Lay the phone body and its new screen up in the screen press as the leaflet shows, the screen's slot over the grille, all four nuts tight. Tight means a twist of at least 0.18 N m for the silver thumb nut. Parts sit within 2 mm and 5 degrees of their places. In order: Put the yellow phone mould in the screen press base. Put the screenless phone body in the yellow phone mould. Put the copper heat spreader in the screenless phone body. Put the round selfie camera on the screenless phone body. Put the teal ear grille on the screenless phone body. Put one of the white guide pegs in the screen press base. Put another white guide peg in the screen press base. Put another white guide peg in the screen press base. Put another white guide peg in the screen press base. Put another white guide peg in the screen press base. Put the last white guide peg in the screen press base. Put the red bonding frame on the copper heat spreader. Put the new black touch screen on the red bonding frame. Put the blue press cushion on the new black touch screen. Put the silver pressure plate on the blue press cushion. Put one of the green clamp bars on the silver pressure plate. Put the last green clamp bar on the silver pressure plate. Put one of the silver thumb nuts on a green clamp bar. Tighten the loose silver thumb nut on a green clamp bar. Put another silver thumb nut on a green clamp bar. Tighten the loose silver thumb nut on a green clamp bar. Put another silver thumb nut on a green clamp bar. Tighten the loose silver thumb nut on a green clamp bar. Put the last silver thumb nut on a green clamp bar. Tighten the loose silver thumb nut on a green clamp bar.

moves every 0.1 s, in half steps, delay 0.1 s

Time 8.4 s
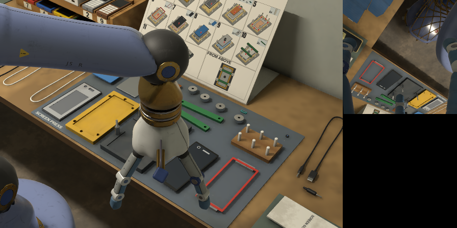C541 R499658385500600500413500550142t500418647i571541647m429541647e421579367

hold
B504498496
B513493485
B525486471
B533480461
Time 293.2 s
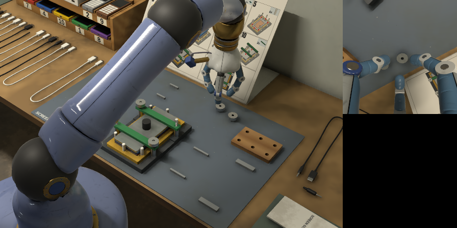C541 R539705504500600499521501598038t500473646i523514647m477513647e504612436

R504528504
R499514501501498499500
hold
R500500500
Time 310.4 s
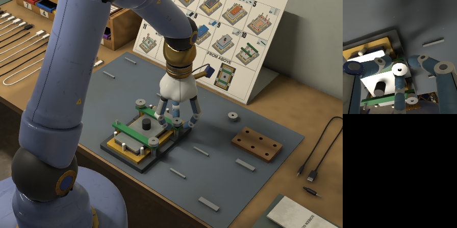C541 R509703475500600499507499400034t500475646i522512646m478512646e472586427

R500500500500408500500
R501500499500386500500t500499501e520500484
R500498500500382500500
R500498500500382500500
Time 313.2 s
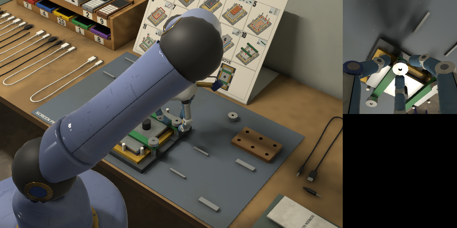C541 R509703475501600500443500418036t500474647i522513646m478513647e509603403

R499500499500500500500
Rt500503500i498499500m502499500
R500500500t500509500i494496501m507496500
Rt500512500i491495501m510494500
Rt500506500i491495500m506496500
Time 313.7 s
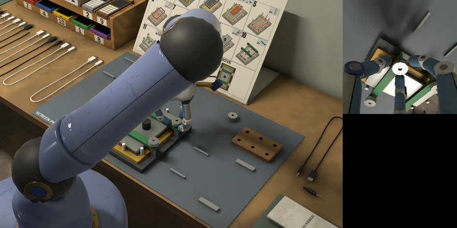C541 R509703475501600499444500417030t500478647i521512647m480511647e509604403

Rt500501499m500500499
Rt500505497i494497496m506497496
Rt500510495i491494494m511494494
Rt500510496i490494494m512493495
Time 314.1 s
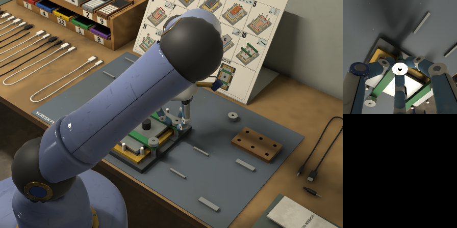C541 R509703475501600499444500417021t500482647i516509647m483510646e509604403

R500498500500508500500
R500498500500548500500
R500500500500592500500m510493495
R500500500500614500500i489494494
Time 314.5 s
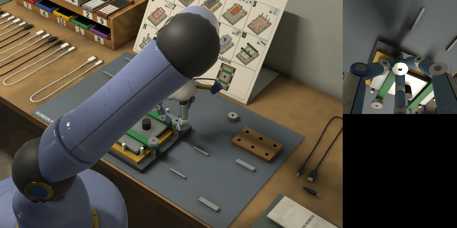C541 R509703475500600499433500426020t500483647i516509647m484510647e508602404

R500498500500618500500t500510496i487493494m512492494e463470519
R500498500500618500500t500512495i486493493m513491493
R500500500500620500500i485493492
R500500500500620500500
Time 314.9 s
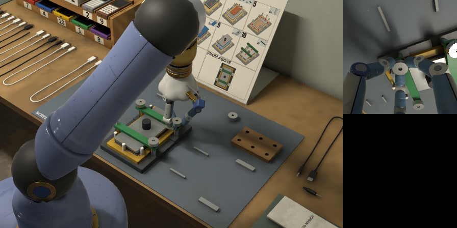C541 R509703475500600500401501512020t500483647i516509647m485509646e500596408

R500500500500618500500m513490493
R500500500500620500500
R500500500500618500500e471486519
R500500500500618500500
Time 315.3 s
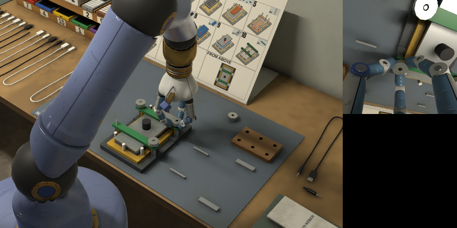C541 R509703475501600500445501583020t500483647i516509647m485509646e492591413

R500500500500618500500
R499500501500620500500
R499500501500618500500
R500500500500618500500e480494513
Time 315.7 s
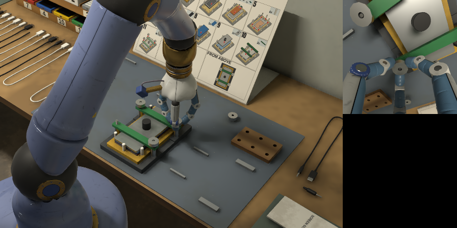C541 R509703475501600499527500596020t500483647i516509646m484509647e486589417

R500500500500618500500
R500500500501620499500
R501500501501620499500
R501500501500620500500
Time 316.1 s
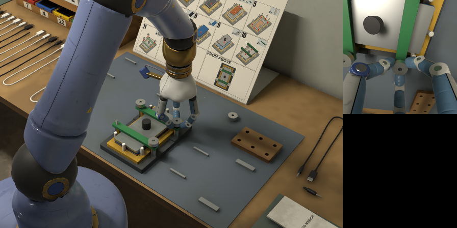C541 R509703475501600499591499542020t500483647i516509646m484509647e481587420

R501500501500618500500
R500500500500618500500
R500500500501620499500i487492493m514491492e484498509
R501500501501620499500
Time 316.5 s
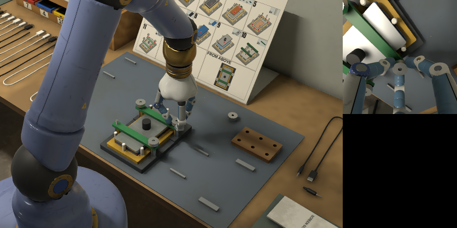C541 R509703475500600499595500468020t500483647i516509646m484509647e477587423

R501500501500618500500
R501500501499618499500
R501500501499610499500
R500500500501570499500
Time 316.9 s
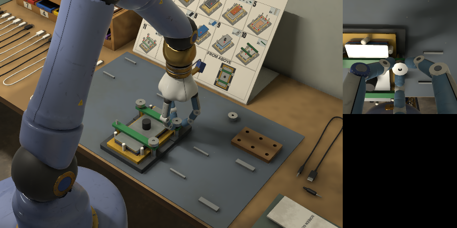C541 R509703475500600499528499404020t500483647i516509646m484509647e473587426

R501500499501528499500
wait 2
Rt500509496i490494495m510492494
Rt500503499i497498499m504497499
Rt500499500i501500500m500501500
Rt500499500i501501500m499501500
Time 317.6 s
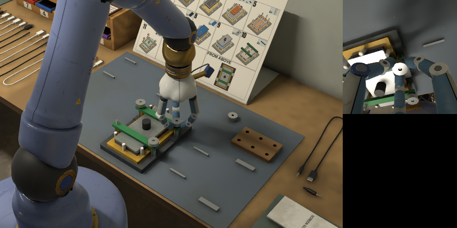C541 R509703475501600500506500400020t500483647i516509647m484509647e472586427

Rt500498500i502501500m499501500
R500500500m498501500
Rt500494499i505503499m496502499
Rt500494499m495503499
Ri504502500m497502500
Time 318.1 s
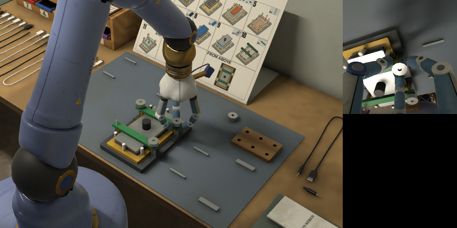C541 R509703475501600500506500400028t500479647i519511647m481511647e472586427

R500500500
R500500500500492500500
R500500500499452501500
R500500500499408501500
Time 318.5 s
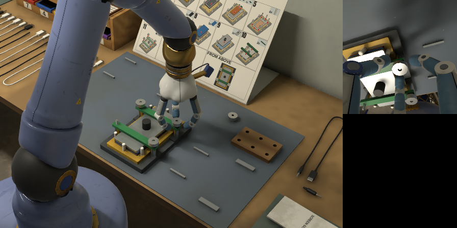C541 R509703475501600500512500401036t500474646i522513647m477513647e472586427

R500500500500386500500
R500498500500382500500e522500482
R500498500500382500500
R503500500500380500500
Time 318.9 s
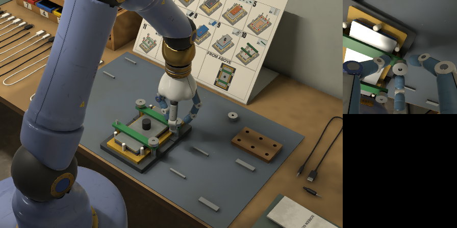C541 R509703475501600499581499441036t500474646i523513647m477513647e475587425

R500500500500380500500
R500500500499382501500
R500500500499382501500
R500500500499380501500
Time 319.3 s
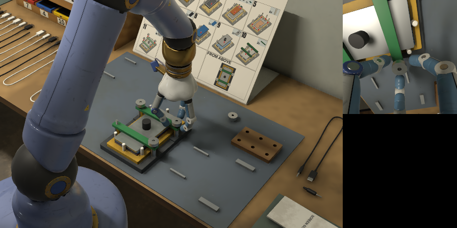C541 R509703475501600499599499512036t500474646i523513647m477513647e479587422

R499498499500382500500e526506481
R500498500500382500500
R500500500499382501500
R500500500499380501500
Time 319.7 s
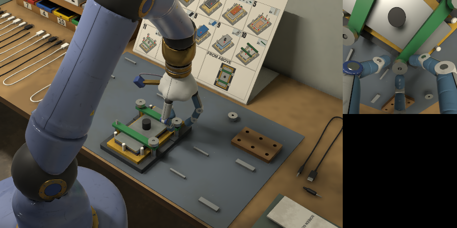C541 R509703475501600499546500589036t500474646i523513647m477513647e484588418

R500500500500382500500
R500500500500382500500
R500500500499382501500
R500500500499382501500e536516477
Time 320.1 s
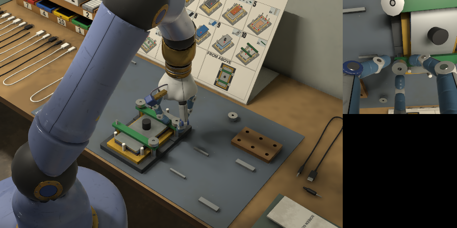C541 R509703475501600499462501593036t500474646i523513647m477513647e489590415

R500500500500382500500
R500500500500380500500
R500498500500380500500
R500500500500380500500
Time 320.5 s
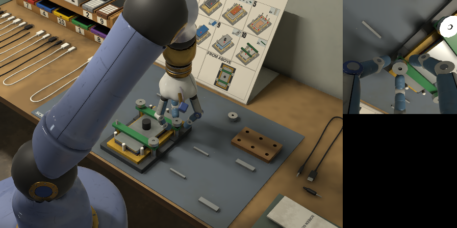C541 R509703475501600499405501531036t500474646i523513647m477513647e496593411

R500500500500382500500
R500500500500382500500e543534476
R500500500500382500500
R500500500500390500500
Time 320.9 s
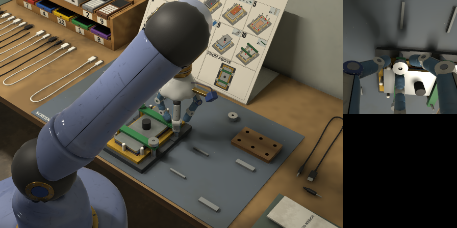C541 R509703475501600500415500448036t500474646i523513647m477513647e504599406

R500500500500428500500
hold
hold
hold
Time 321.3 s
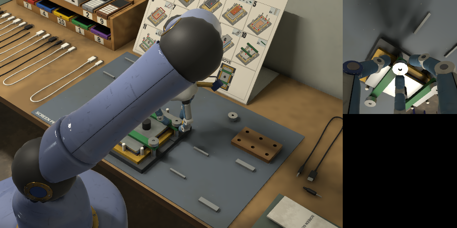C541 R509703475501600500444500417036t500474646i523513647m477513647e509604403

Rt500505500i495498500m505497500
Rt500511500i490495500m510494500
Rt500512500i489494500m510494500
Rt500503499i496497498m505497498
Rt500504497i492495495m509495494
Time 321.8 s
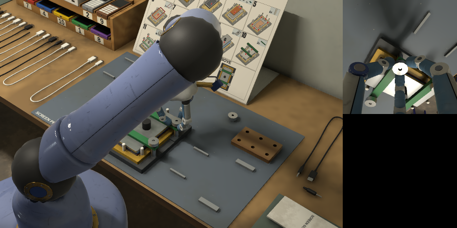C541 R509703475501600500443500418022t500482647i517510648m483510648e509603403

R500500500t500508495i487493492m514492491
R500498500500524500500
R500498500500570500500t500508496
R500498500500606500500m512492493
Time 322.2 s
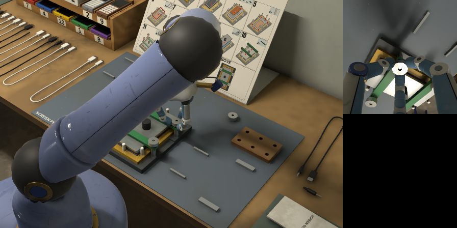C541 R509703475501600500439500421020t500483646i516509646m484510646e509603403

R500498500500618500500e464468520
R500498500500620500500
R500498500500620500500
R500498500500620500500
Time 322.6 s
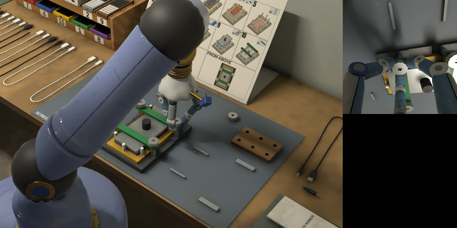C541 R509703475500600499401500490020t500482646i516509646m485510646e501596408

R500498500500618500500
R500498500500618500500
R500498500500620500500m511491494e470486517
R500498500500620500500
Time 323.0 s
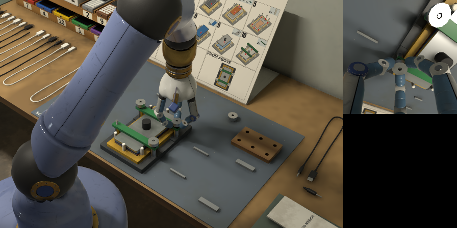C541 R509703475500600499428501569020t500482646i516509646m485509646e493591413

R500498500500618500500
R500498500500618500500
R500498500500618500500
R500498500500618500500
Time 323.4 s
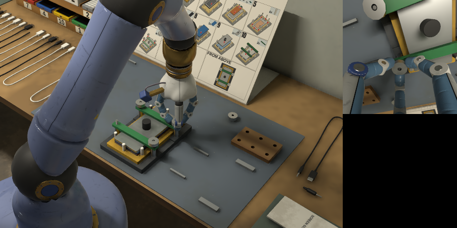C541 R509703475500600499506500600020t500482646i516509646m485509646e487589416

R500498500500618500500
R500498500500618500500e481494512
R500498500499618499500
R500498500500620497500
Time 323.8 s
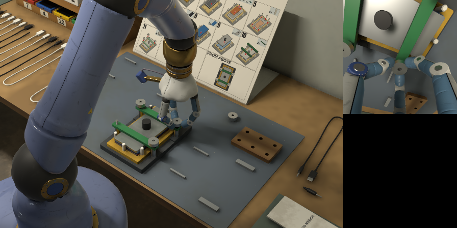C541 R509703475500600499580500561020t500482646i515509646m484509646e482588420

R500498500501620499500
R500498500501618499500
R500498500500618500500
R500498500500618500500
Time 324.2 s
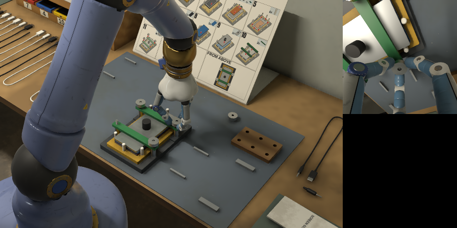C541 R509703475501600499598499478020t500482646i515509646m484509646e477587423

R500498500500618500500e486500508
R500498500501620499500
R500498500501620499500
R499498501500592500500t500509496i490493495m511492494
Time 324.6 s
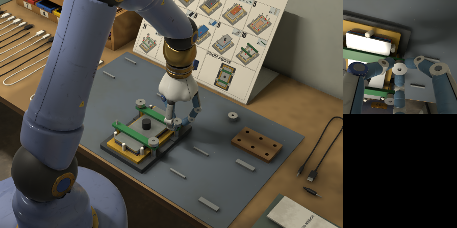C541 R509703475500600499556499417020t500482646i515509646m484509646e474587425

R500498500500548500500
hold
hold
Rt500507497i492495496m508493496
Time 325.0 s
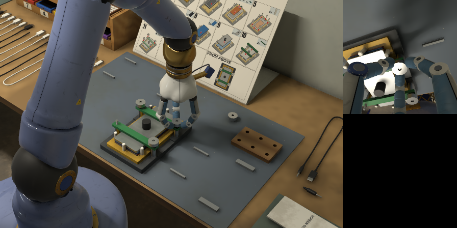C541 R509703475501600500506500400020t500482646i516509646m484509646e472586427

Rt500502499i497498499m503498499
Rt500499500i501500500m499500500
Rt500499500i501501500m499501500
Rt500498500i501501500m499501500
R500500500t500498500i502501500m498501500
Rt500495500i504502500m495502499
Ri504503500
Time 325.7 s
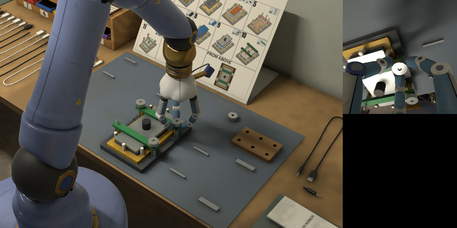C541 R509703475501600500506500400026t500479646i518510647m481511647e472586427

Rm497502500
Rt500498500i502501500
R500500500500492500500
R500500500500452500500
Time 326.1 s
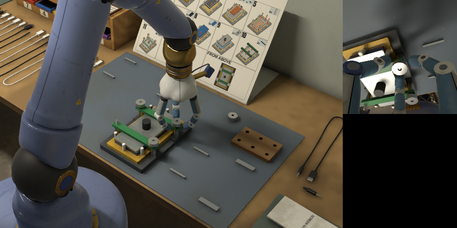C541 R509703475501600500507500400035t500475646i522513647m478513647e472586427

R500500500500408500500
R500500500500386500500
R500498500499382499500
R500498500500382500500e523502484
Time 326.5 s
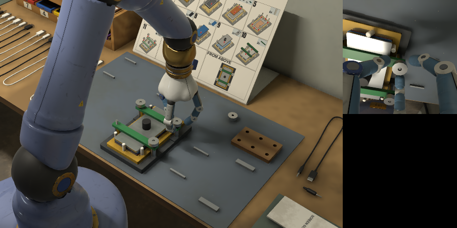C541 R509703475501600500566499425035t500474646i522512647m478513647e474587425

R500500500499380501500
R501500499499382501500
R500500500500382500500
R500498500500380500500
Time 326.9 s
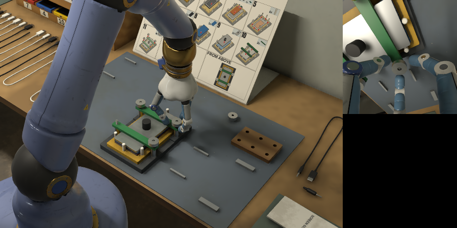C541 R509703475501600499600499490035t500474646i522512647m478513647e478587422

R500500500499380501500
R500500500499382501500
R500500500500382500500e529506481
R500498500500382500500
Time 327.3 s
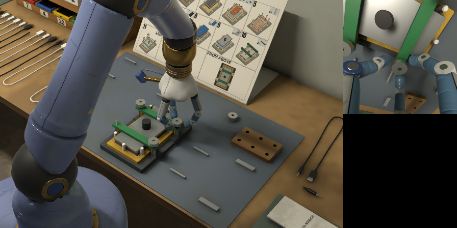C541 R509703475501600499564500577035t500474646i522512647m478513647e482588420

R500500500499382501500
R500500500499380501500
R500500500500380500500
R500500500500382500500
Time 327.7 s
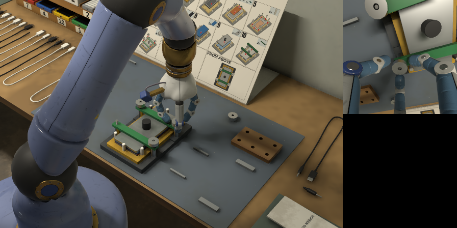C541 R509703475501600499483501598035t500474646i522512647m478513647e488589416

R500500500500382500500
R500500500499382501500e538518476
R500498500499382501500
R500498500500382500500
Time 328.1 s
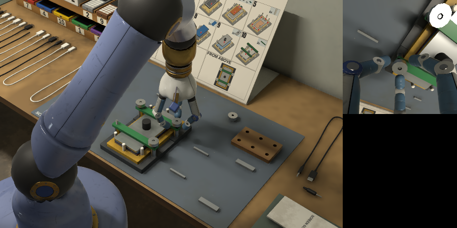C541 R509703475501600499414501551035t500474646i522512647m478513647e494592412

R500500500500380500500
R499500499500380500500
R500500500500382500500e543532476
R500500500500382500500
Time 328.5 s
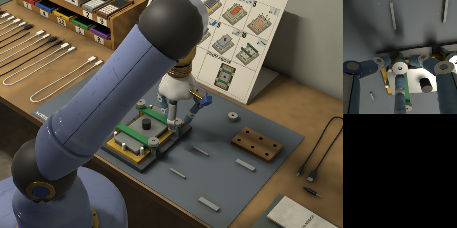C541 R509703475501600499406501467035t500474646i522512647m478513647e502597407

R500500500500390500500
R500500500500430500500
hold
R500500500500496500500
